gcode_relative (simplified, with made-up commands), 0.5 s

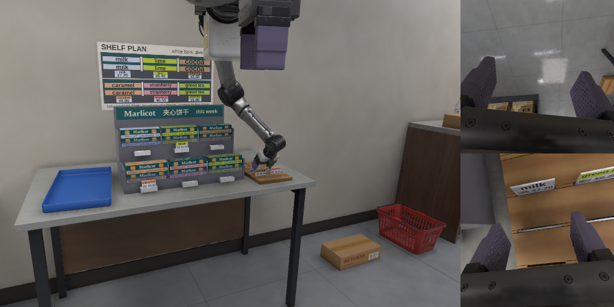R -224 -410 75, 19 -62 -77, -96 -29 0, 76. L 48 622 545, 0 0 -100, 0 -100 0, 94. Base. Camera 152 1077 529, -14 -96 -25, -99 13 3

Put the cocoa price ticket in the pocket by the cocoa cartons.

T1 G91 G1 X-0.1 Y-0.1 Z-27.4 A0.1 B0.7 C0.0 S76.2
